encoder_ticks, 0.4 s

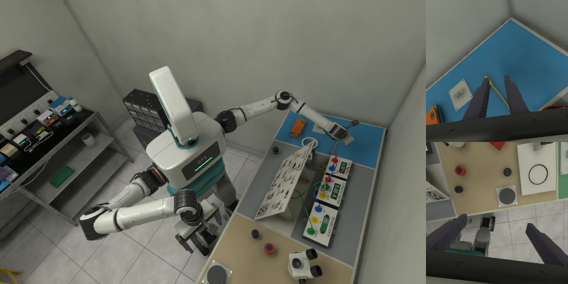R joints 141 41 -111 100 -51 98 -125, 394 -197 378, 0 0 -100, 0 -100 0, 128. L joints 96 71 -118 66 -124 75 80, 425 763 115, -8 68 -73, 95 -17 -26, 31. Torso joints 354. Base. Camera 746 -261 1229, -58 33 -74, 65 74 -18
3651,2514,780,3191,1465,3158,624,128,3138,2860,707,2797,642,2901,2960,31,354,0,0,2048

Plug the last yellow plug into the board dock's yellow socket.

3650,2513,780,3190,1464,3158,623,128,3067,2896,670,2802,625,2817,3272,31,354,0,0,2048
